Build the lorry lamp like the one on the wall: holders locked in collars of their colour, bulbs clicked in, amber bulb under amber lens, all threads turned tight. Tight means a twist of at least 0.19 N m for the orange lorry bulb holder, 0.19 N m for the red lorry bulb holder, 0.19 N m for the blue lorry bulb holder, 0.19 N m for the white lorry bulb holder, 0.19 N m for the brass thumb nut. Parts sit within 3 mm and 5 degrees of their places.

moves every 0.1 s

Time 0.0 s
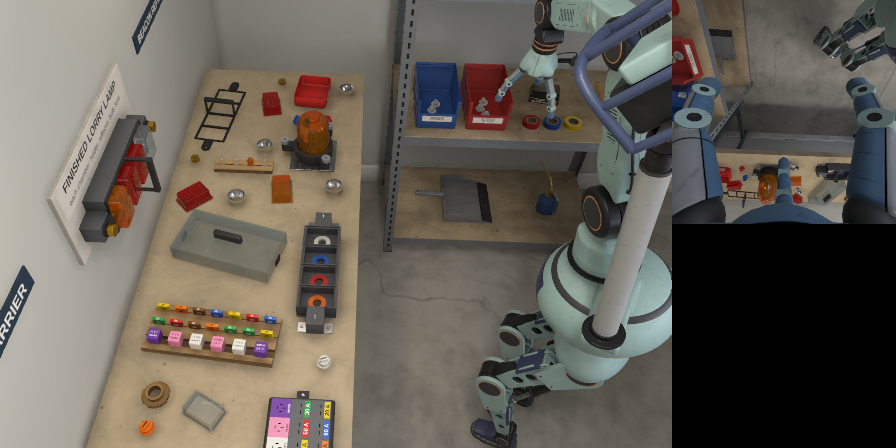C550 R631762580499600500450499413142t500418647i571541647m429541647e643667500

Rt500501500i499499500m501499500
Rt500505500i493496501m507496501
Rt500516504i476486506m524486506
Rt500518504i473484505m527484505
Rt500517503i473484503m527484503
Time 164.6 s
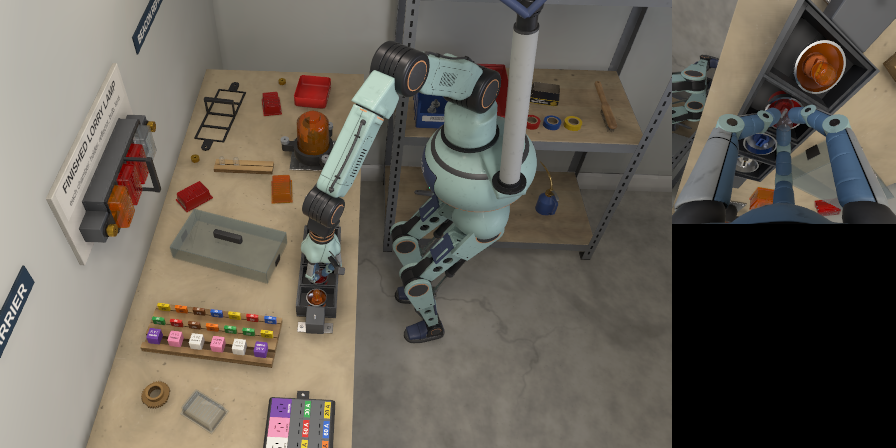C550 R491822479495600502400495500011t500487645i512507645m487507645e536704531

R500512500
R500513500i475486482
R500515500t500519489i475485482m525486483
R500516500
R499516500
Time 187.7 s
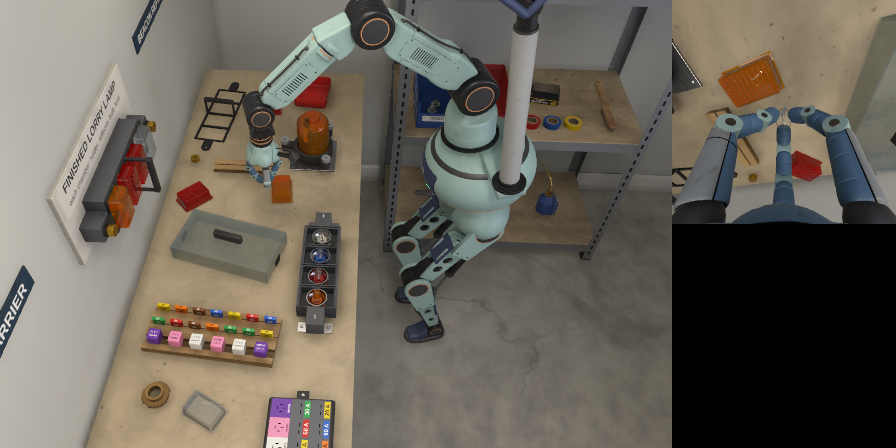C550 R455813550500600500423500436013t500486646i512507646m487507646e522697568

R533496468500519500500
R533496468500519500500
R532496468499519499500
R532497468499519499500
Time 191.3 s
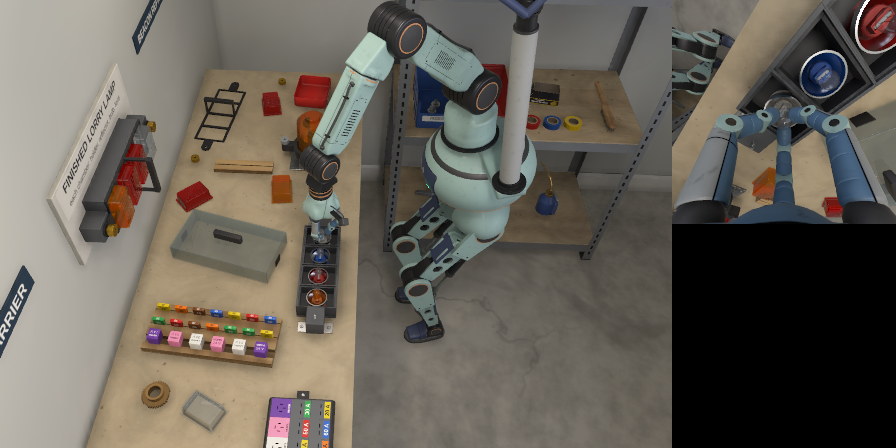C550 R493821512501600499401501483013t500486646i512507646m487507646e535692549

R500501500499500500500
hold
hold
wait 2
R500503500t500517490i478488485m521488486
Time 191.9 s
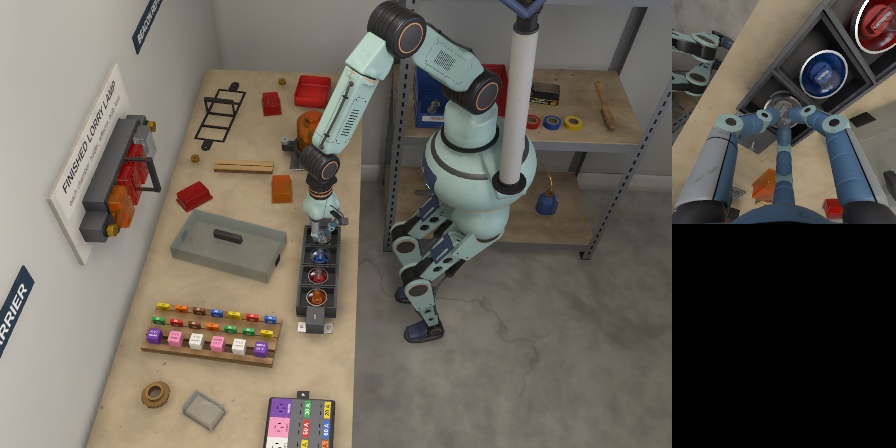C550 R493821512501600499401501483013t500486646i512507646m487507646e535691549

R500506500t500520488i475486482m525486483
R500508500i475486482m525486483
R500511500
R500513500i475485482m525486483
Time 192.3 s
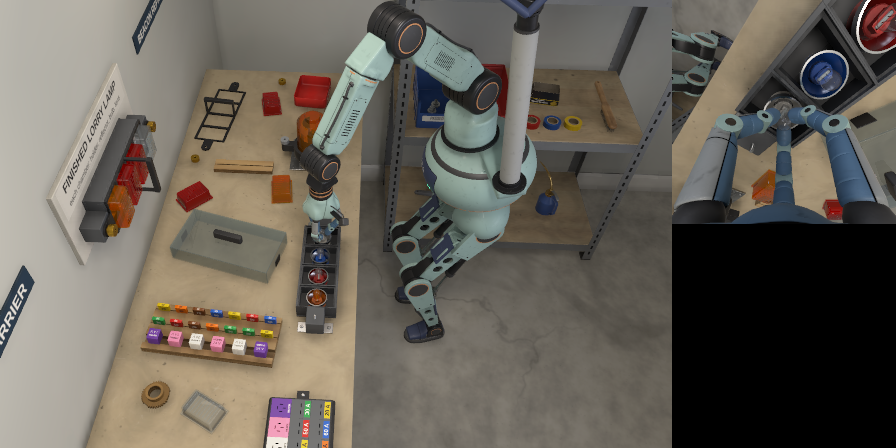C550 R493821512501600498401500483011t500487645i512507645m487507645e534692549

R500513500
R500513499
R500514499
hold
R500513500
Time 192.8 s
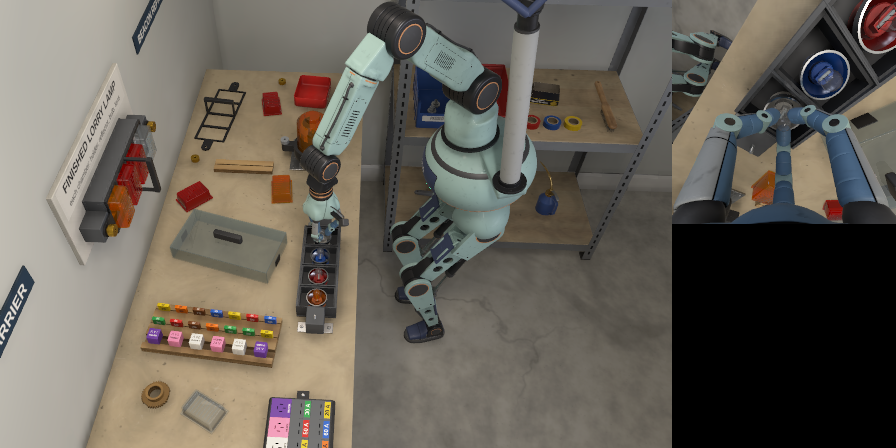C550 R493822512500600498401500483011t500487645i511506645m487507645e534692549

R500510500
R500507500
R500503499
R500499499
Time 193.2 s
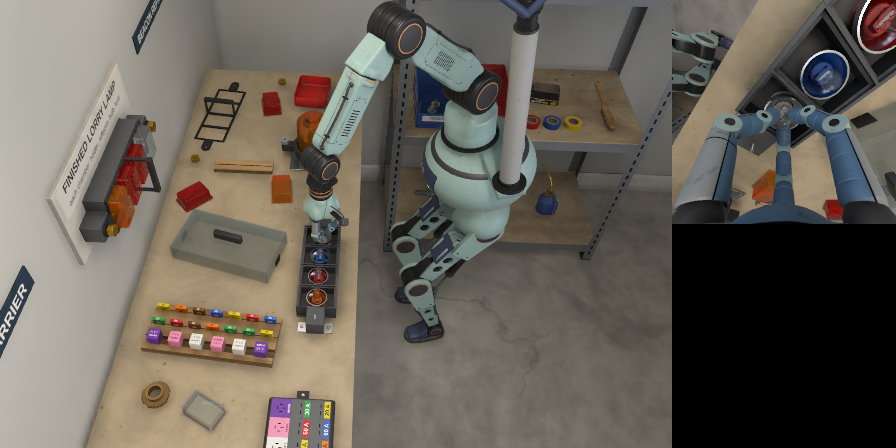C550 R493821512501600498401501483012t500486645i512506645m487507645e535692549

R500497500
R500497500
R500497499
hold
R500497500
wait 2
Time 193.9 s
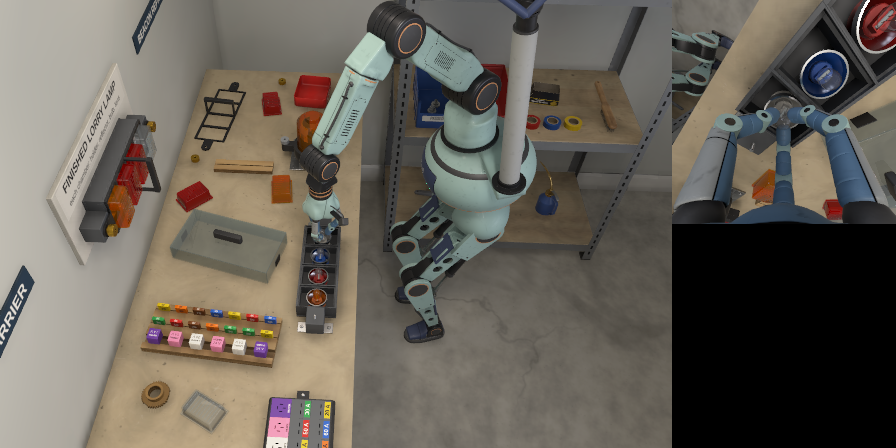C550 R493821512501600499401501483012t500486645i512506646m487507645e535692549

Rt500490500i506503499m494503499
Rt500483503
Rt500480505i506504499m494504499
Rt500480504i506504499m494504499
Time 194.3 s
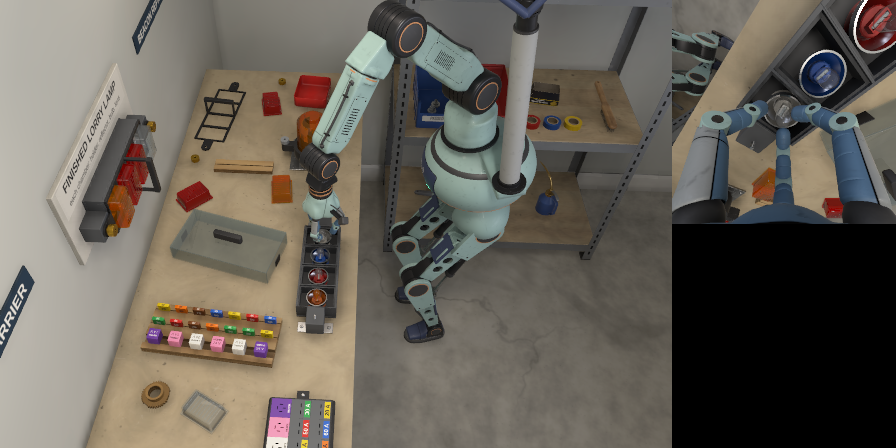C550 R493820512501600498401501483032t500468649i517509644m482510644e535691549

Rt500479502i509506501m491506501
Rt500479500i509505502m492505502
Rt500479499i506504502m495503502
Rt500479497
